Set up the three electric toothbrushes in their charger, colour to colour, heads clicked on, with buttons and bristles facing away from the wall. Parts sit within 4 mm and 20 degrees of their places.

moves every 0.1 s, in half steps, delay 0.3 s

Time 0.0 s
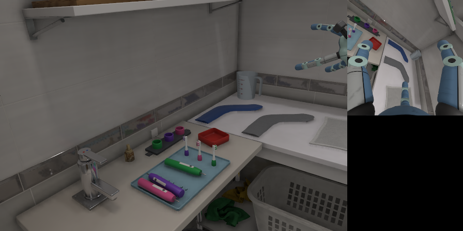C523 R604545456451529582577472557142t500418647i571541647m429541647e606480337

hold
B503498497
B511492489
B522484479
B532477469
B539472462
B543468456
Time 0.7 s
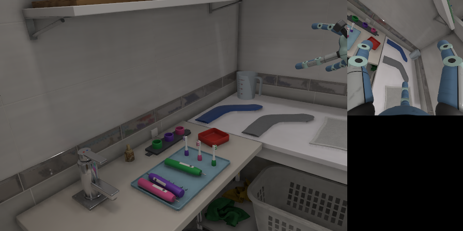C523 R606545460453529584579472554142t500418647i571541647m429541647e603481342

B545465454
B543467456
B539470460
B533475467
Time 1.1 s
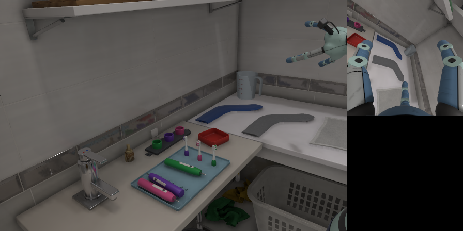C523 R609545482464529589585472544142t500418647i571541647m429541647e592480364

B525482475
B515489484
hold
hold
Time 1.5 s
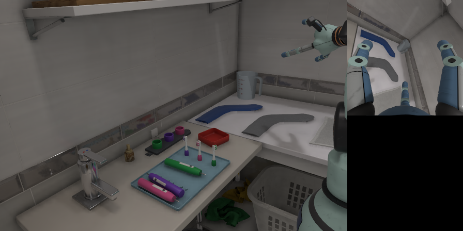C523 R614546500474530592590472535142t500418647i571541647m429541647e585480384

hold
hold
hold
hold
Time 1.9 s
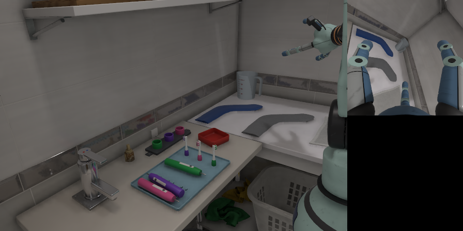C523 R615545500475529592590472534142t500418647i571541647m429541647e585481385

hold
R492506502498494494500t500502500i498499500m502499500
R480514508494488484500t500512500i490494500m510494500
R468524514490480472500i490494500m510494500
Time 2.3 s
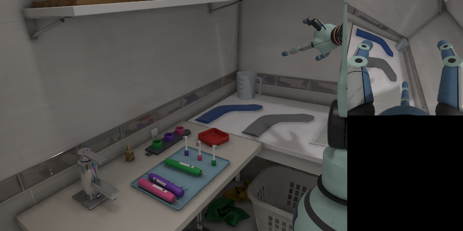C523 R615545500475529592590472534142t500418647i571541647m429541647e585480385

R456532516488472462500t500510499i491495499m509495499
R448538516486464452500t500507499i491495499m509495499
R444544518486458444500t500506500i490495500m510495500
R442544518490454442500t500506500i489494500m511494500
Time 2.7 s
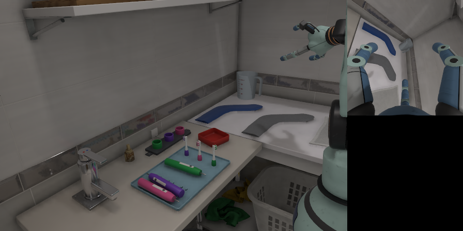C523 R608551503469541586577458548123t500430647i560535647m440535647e587480387

R440540516494452442500t500506500i489494500m511494500
R440538512498450444500t500507500i490494500m510494500
R440536510502448444500t500508500i490494500m510494500
R438534508504446446500t500508500i490494500m510494500
